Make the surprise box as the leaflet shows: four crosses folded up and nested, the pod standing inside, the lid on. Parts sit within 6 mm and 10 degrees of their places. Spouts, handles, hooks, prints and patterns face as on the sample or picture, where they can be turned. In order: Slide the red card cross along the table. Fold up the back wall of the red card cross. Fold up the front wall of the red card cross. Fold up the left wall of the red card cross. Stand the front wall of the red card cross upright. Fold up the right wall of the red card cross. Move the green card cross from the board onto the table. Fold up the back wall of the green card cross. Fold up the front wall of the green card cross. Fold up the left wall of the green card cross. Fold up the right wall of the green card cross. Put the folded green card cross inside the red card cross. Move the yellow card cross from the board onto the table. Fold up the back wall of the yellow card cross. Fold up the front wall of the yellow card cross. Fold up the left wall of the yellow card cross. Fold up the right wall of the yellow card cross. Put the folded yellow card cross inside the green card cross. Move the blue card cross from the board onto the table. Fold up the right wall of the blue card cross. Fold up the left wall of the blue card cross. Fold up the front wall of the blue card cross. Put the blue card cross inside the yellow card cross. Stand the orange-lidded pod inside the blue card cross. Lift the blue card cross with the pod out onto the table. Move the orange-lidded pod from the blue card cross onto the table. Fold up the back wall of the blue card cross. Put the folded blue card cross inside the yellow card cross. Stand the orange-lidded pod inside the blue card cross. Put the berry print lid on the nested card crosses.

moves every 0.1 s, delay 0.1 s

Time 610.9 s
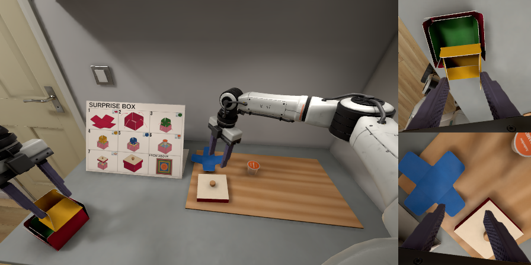C534 R523618378491600501540505408068e581543326 L400603316523597491537500593056e396537247

R519512534498532494500 L487500502
R513510524499523495500 L494500501
R508507514500514497500
R505503507501506498500
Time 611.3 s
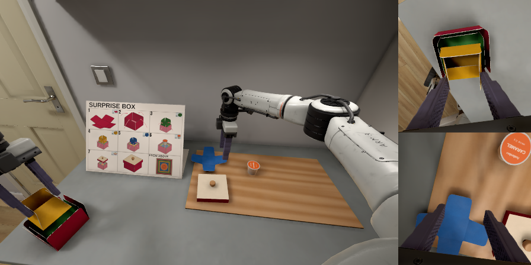C534 R530622390499600499497499400068e571545328 L395603316522597491538500592056e397537249

hold
hold
hold
R500506500 L499504501500499500500
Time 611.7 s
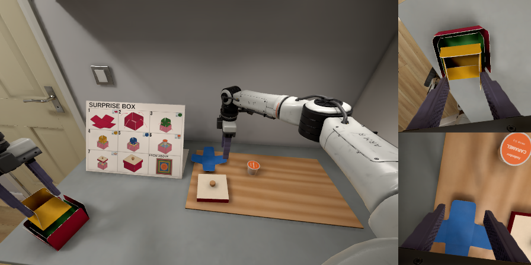C534 R531623391500600500495500400068e570545329 L395603316522597491538500592056e397537249

R500512500 L499510501500497500500
R500518500 L499519501500497500500
R501521500 L499526501500498500500
R501520500 L500530501
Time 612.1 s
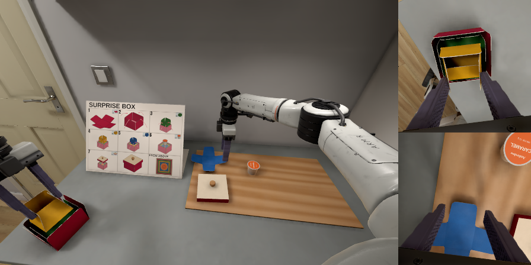C534 R531627391500600500495500400068e570547329 L395608316522597491535500594056e397540249

R500516501 L500530501
R499510501 L500525500
R500506500 L499519500e502506500
R500503499 L500513500
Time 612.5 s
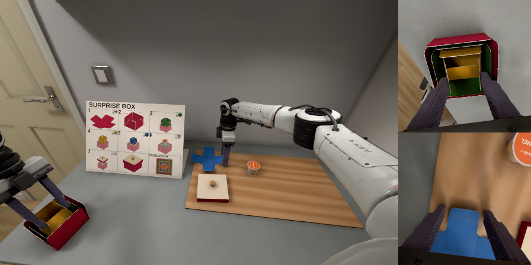C534 R531635392500600500495500400068e568551328 L395622317523597491535500594056e399547250

L500507500
L500504500
hold
hold
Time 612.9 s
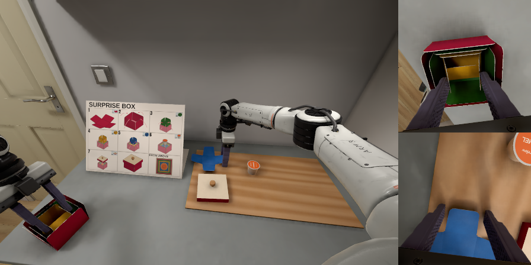C534 R531635391500600500495500400068e568551328 L395624317523597492535500594056e399547250

R500500500500500500497 L500500500500500500510
R500500500500500500496 L500500500500500500504
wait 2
R500500501500500500497
hold
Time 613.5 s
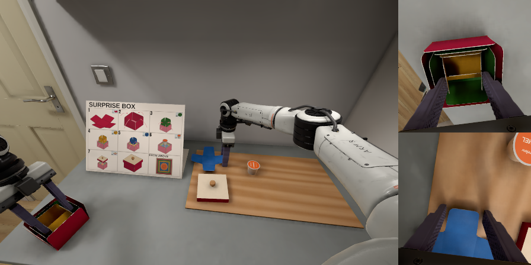C534 R531635392500600500495500400061e568551328 L395624317523597492535500594061e399547250

R500500500500500500497
hold
R500500500500500500497
hold
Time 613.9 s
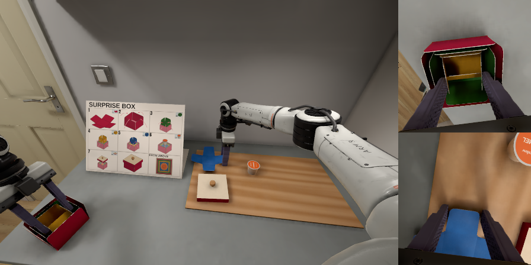C534 R531635392500600500495500400055e568551328 L395624317523597492535500594061e399547250

R500500500500500500497
hold
R500500500500500500497
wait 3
R500492500e501492501 L500500500500500500503
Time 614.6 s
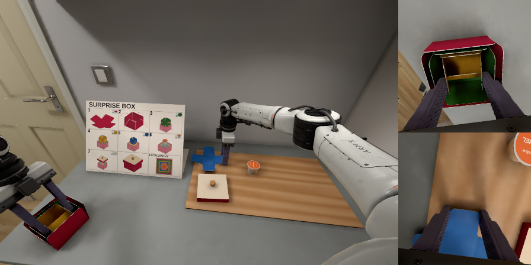C534 R531635392500600500495500400051e568551328 L395624317523597492535500594061e399547250

R500483500 L500500500500500500506
R500469500
R500458499 L500500500500500500510
R499451498
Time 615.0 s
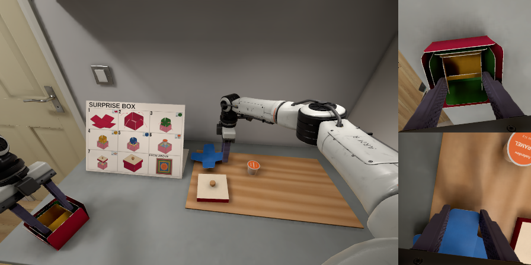C534 R531625392500600500495500400051e571544328 L395624317523597492535500594069e399547250

R496453495500497499500
R485468486500490498500
R474485476500484497500 L500499500
R469496472500481496500 L498493501
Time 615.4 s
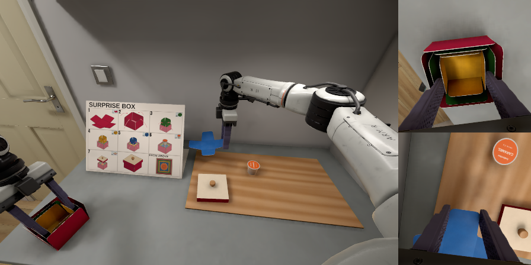C534 R528609389501600501502501400051e572538328 L395624317523597492535500594071e399547251

R468499471500480496500 L497485500501501500497
R468500472500481496500 L502480493503510501496
R470500474500483497500 L507478484505519501500
R470500474501483497500 L513483477506525502500
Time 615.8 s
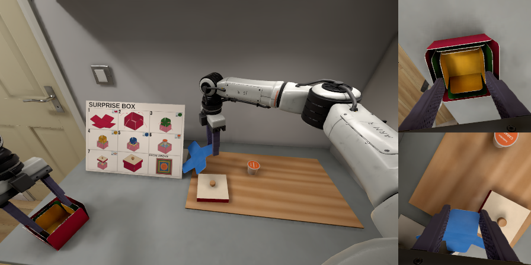C534 R512607375508600503534500406051e567536329 L395618315520598493544498590068e392542244

R470500474501483497500 L519492472507531502497
R467500472501483497500 L524498468507536503500e479490467
R464500470502482497500 L526500465507538503497e482491469
R462500468502480498500 L528501463506540503500e485494470
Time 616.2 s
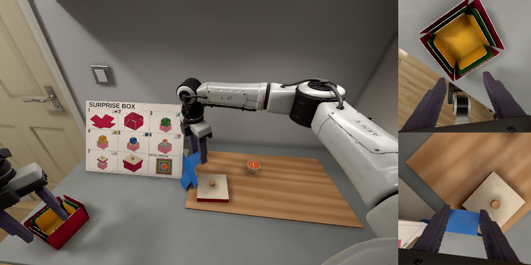C534 R500607364511599507555500416051e562536330 L402614304513599495577493563064e384539233

R461500467502480498500e473493499 L528501462505541504497
R460499467503480498500e469494498 L527500464504540505500
R460499466503480498500e466496496 L524501468503536504497
R460501465503480498500e464497494 L519501474502529503500
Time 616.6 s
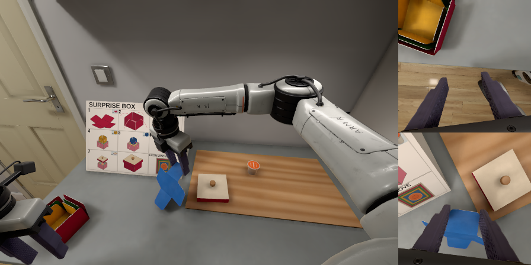C534 R480607348511598516580500440051e545533329 L415614286503600499600497499055e378537219

R459500464503480498500e462497492 L513500483501519502497
R461504465504481498500e464502491 L508500490500511501500
R466516470505484499500e466507490 L503501496499504500497
R475528478505489499500 L501501499499501500500
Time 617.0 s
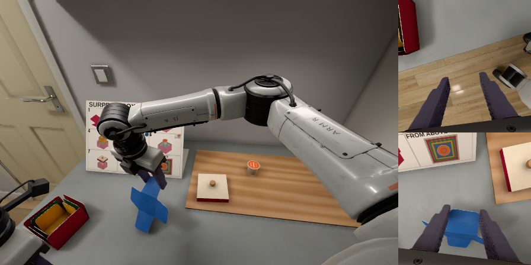C534 R463609333509596525594500466051e529534325 L420615279500600501596500473049e377536218

R488538489505495499500 L500500500500500500497
R497542497505499499500
R500537499504500499500 L500500501500500500497
R500528500504500499500
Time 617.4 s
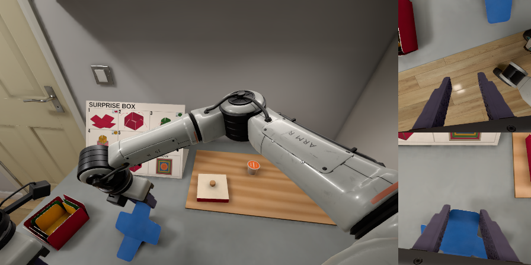C534 R458625328510594533596500473051e521542322 L420615279500600500596500473043e377536218

R500519500 L500500500500500500497
R500510500501500500517
L501500500500499500497
R500501500
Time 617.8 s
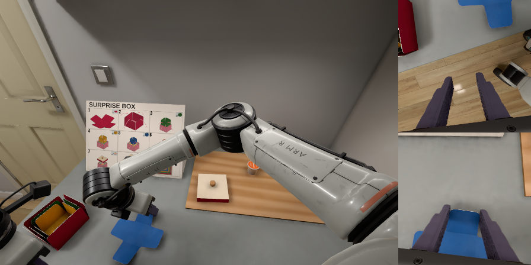C534 R458633328510593536596500473051e520545321 L420615279500600500596500473037e377536218

L500500500500500500497
hold
L500500500500500500497
hold
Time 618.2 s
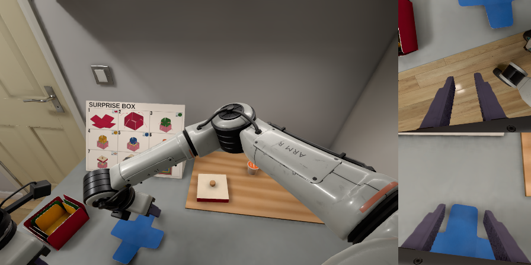C534 R458633328510593536596500473068e520545321 L420615279500600500596500473031e377536218

L500500500500500500497
hold
R500497500 L502501502500500500478
R500490500 L509504507
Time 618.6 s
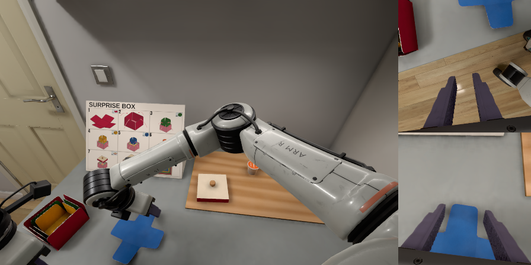C534 R458633328510593536596500473068e520545321 L420615279500600500596500473018e378536218

R501487503496500501460 L517509513
R503492510487500504460 L525513519499501500500
R505498517481501506460 L530516523
R506503519478501506460 L532516525
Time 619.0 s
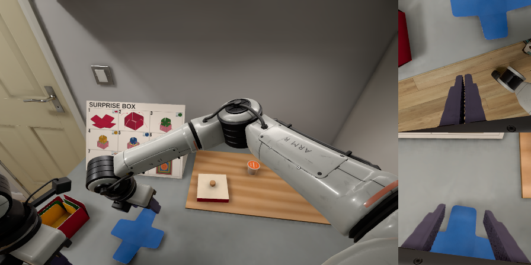C534 R459628331506597524596500473053e528544325 L429619286500600499596500472003e383539231

R504508515479500506465 L532516525500500500500
R503513511482500506500 L531516525
R502516506486501504500 L530518523500501500500e525508530
R500515501 L527520521
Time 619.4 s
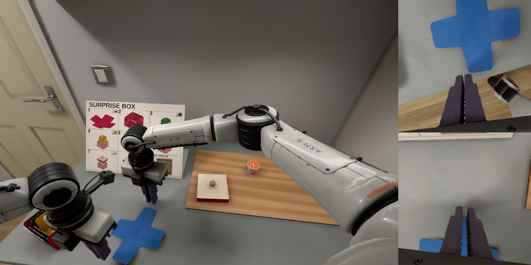C534 R461633337498600494596500472004e534551326 L443627297500600498596500472003e394544246

R498510495499500500500 L521520516
R497504491 L510518508
R498501491 L502514502
R499500494500500500500 L500511500
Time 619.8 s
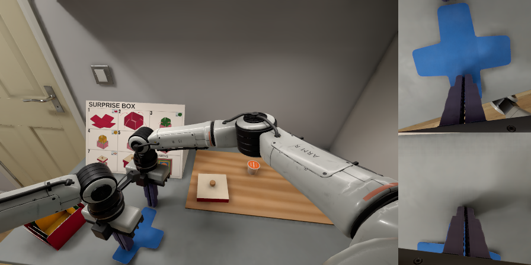C534 R460636335497600490596500472004e533553326 L450635302499600498596500472003e400548251

R499500497496500501500 L500508500
R499500497486500504500
R498498495480500506500
R497491492482500506500
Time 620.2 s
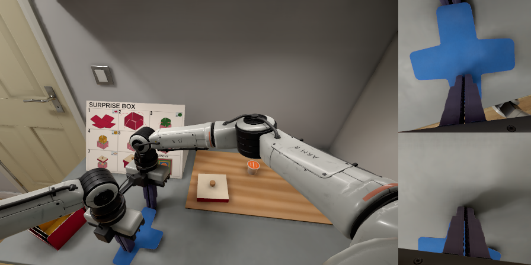C534 R459636334495598481596500471004e534555326 L450637303499600499596500472003e400549251

R496486487485499505500
R493487479486499504500
R492490476487500503500
R493491478489500503500
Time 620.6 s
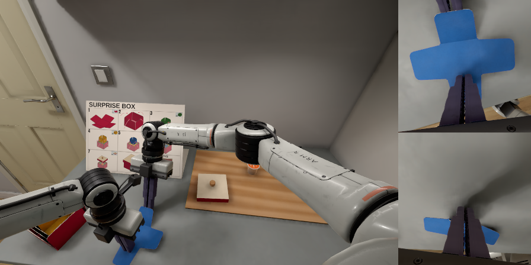C534 R457630326487588455596500472004e533559325 L450636303500600499596500472003e400549251

R494494479492500502500
R494499478496500501500
R493504478
R494509480
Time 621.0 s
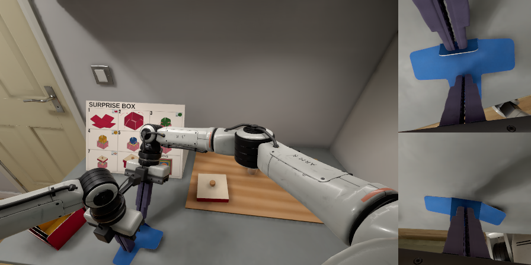C534 R455628318484583447596500472004e533560324 L450636303500600499596500472003e400549251

R496513485
R497514491
R498511496
hold
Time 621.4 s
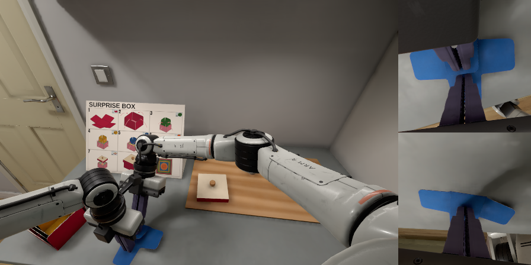C534 R453633311484583447596500472004e533563323 L450636303500600499596500472003e400549251

hold
hold
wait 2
R502493506
R504483512
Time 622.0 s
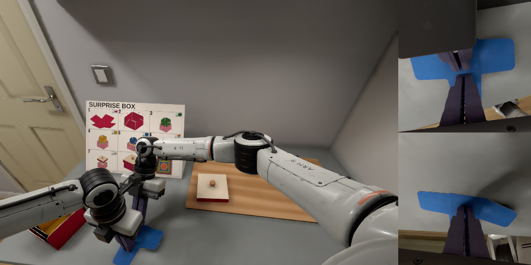C534 R453633311484583447596500472004e533563323 L451636303500600499596500472003e400549251

R505474520502500499500
R506471524505499499522 L500503499
R505480517508492503500 L500498499
R503491508511483507500 L499490499
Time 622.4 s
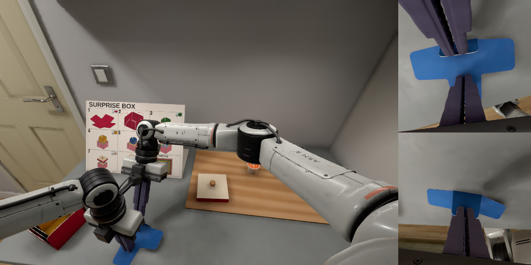C534 R455622319486587452597503477004e535556326 L451636302499600499596500472003e400549251

R501496504514472510500 L498480497
R501495505518464512500 L498476492501500500500
R501495503519460511500 L495485483503500499500
R501497501518458509500 L493497474504500498500
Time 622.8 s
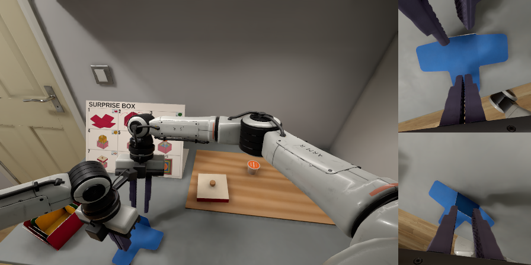C534 R456620321491595470593519530026e535552326 L449628298500600501596500472003e395545247

R499499498517457506500e493487499 L491503471505500498500e477497475
R498500496517457504500 L492505472505500499500
R498503494516456501500 L494511480504500499500
R498510493514459499500 L497518489502500499500
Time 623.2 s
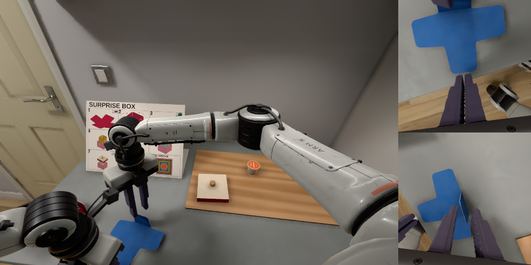C534 R455621320498600492552508585026e532547326 L446631287502600509596500472003e386545236

R500525499509473499500 L499517497
R502536506504489500500 L501512502500500500500
R503532508501497500500 L502506508
R501521506 L503502510
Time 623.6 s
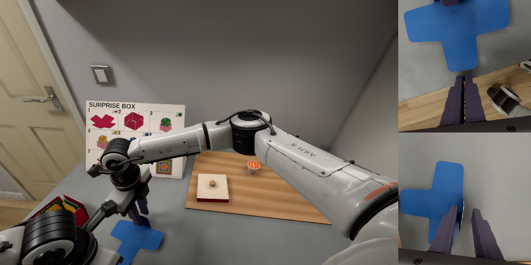C534 R456633321500600500528500596026e529552324 L446637287503599510596500472003e387548236

R500513504 L502500507
R501509502 L501500503502500500500
R501505500 L500499503511500497500
L500496504520500494500
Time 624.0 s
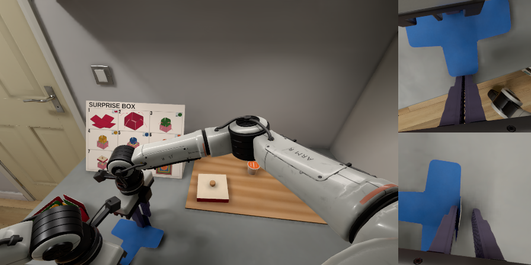C534 R456637322500600500528500596026e529554324 L447636290505599516596500471003e386549235

L501492506521500494500
L504488510519500494500
L506488518519500494500
L506490524518500495500
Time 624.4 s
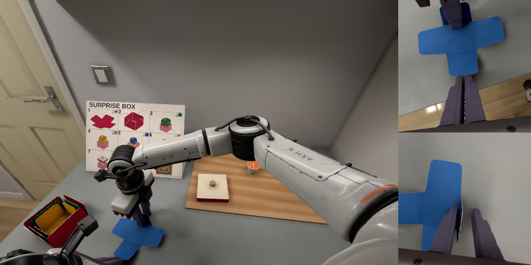C534 R456637322500600500528500596026e529554324 L448632294514588546596500472003e379553221

L506491524516500495500
L506492522513500496500e500509495
L506497522508500498500
L506502522
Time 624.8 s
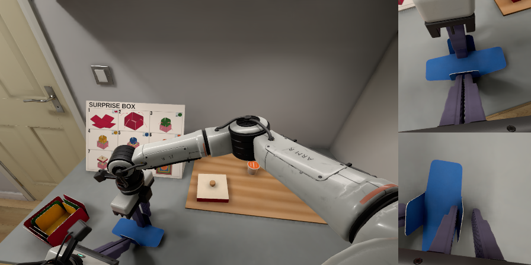C534 R456637322500600500528500596026e530554324 L451629305518577562596500471003e380558220

L505506520
L505509516
L503508510
R500500499 L501505505
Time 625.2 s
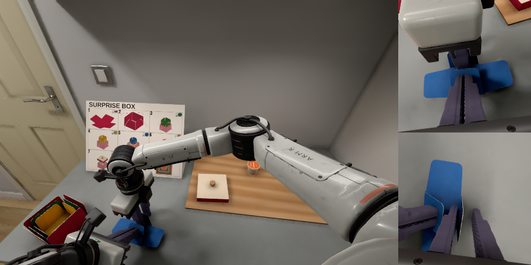C534 R456637322500600500528500596026e529554324 L453632311518577562596500471003e383560226

R500488499 L500503502
R500475499 L500502501
R499479499 L499507500
L499511501
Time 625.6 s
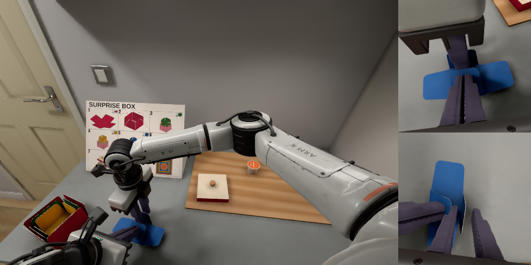C534 R456630322500600501528499596025e530550325 L454632312519576562596500471003e383561226

L499511501
R499499498
hold
L500503500
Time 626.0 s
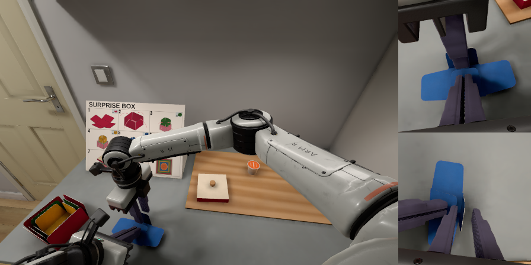C534 R456630322500600500528500596026e530550325 L454634313519576562596500471003e384562226

hold
hold
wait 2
L499495495
L497485489
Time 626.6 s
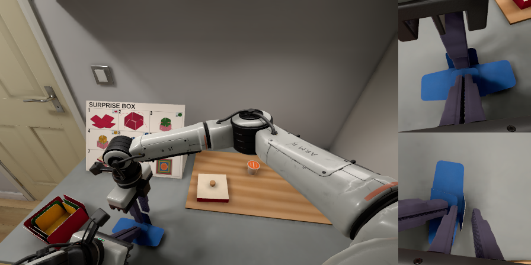C534 R456630322500600500528500596026e530550325 L453634313518576562596500471003e384562226

L494474482497500501500
R500499500 L493471476494499501500e490473491
R500495500 L494479477492494496500e492479490
R500489499499500501500 L494489482490487490500e494488490
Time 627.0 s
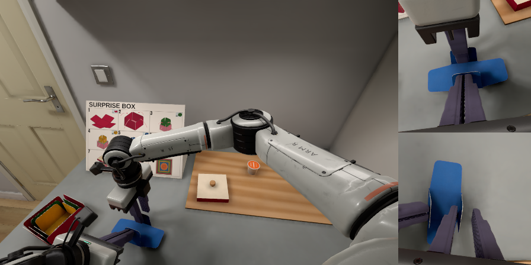C534 R456630322500600500528500596026e530550325 L451623304517580558596499473003e379553221

R499482497497500503500 L490495489487479485500
R500478496495500505481 L486499497484473481500
R504482490494500504500 L481505508482470481500
R509490484496500503500 L478510518480469484500
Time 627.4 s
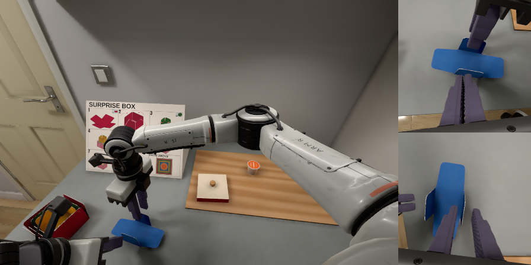C534 R456621320495600495528506596026e535547327 L446622301519586546596473511003e378552219

R511496481499500500500 L477513523477467489500
R512500480501500498500 L477513524474466494500e520496543
R511507482503500496500 L477511523474465497500
R509514486504500495500 L477512523476464499500
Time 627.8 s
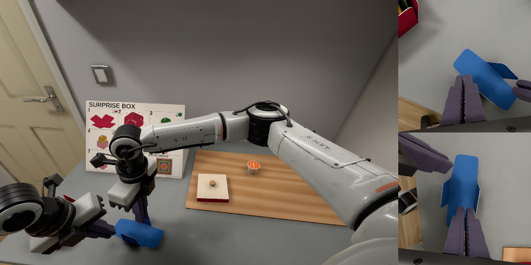C534 R460620313494600494528508596003e538547328 L437627309516595525575472559003e384551231

R504520491504500495500 L479515522480466501500
R501523497503500496500 L482517519483469502500
R500524500 L491516511490481502500
R500522500 L501514503498493501500
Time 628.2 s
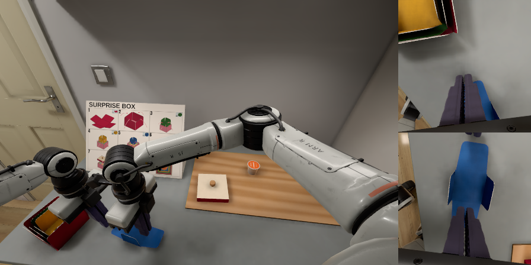C534 R463629309502600500529500596003e534550326 L428633319510599497531499595003e400554250

R500516499 L506509498501499501500
R500511500 L508503497
R500509501 L506500499
R500508500 L503501499500500498500
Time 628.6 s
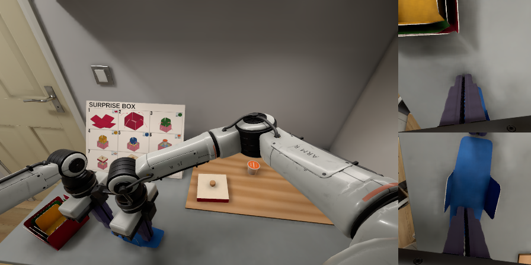C534 R463636309502600500529500596003e533554326 L431636319510599497528500596003e401555250

L502502499497500489500
L502502499495500481500
L506495498494500481500
L512488497495500484500
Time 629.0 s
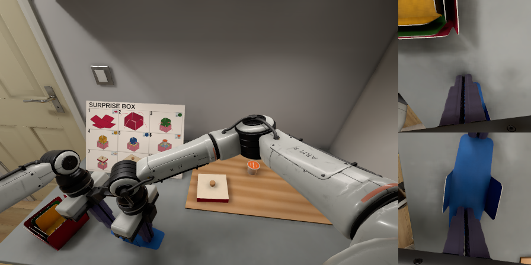C534 R463637309501600500528500596003e533554326 L431636319525597493528499596003e401558250

L518484496496500486500
L522487494496500486500e502501500
L523490493497500488500
L521493494498500491500
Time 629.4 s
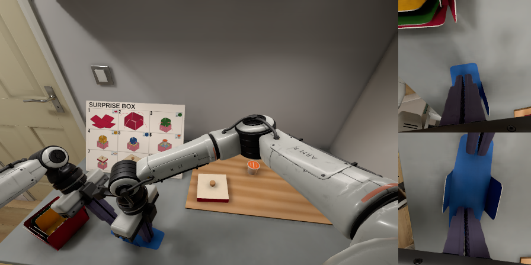C534 R463637309501600500528500596003e533554326 L440630316548587486528500596003e403560251

L522497494498500495500
L523502493
L521508494
L517512495
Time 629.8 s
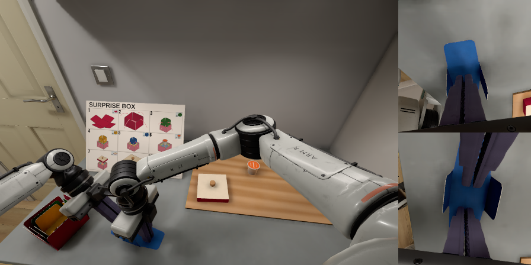C534 R462637309501600500528500596003e533554326 L450630313553583484528500596003e402563250

L512513497
L506512499
L501507500
L500503500
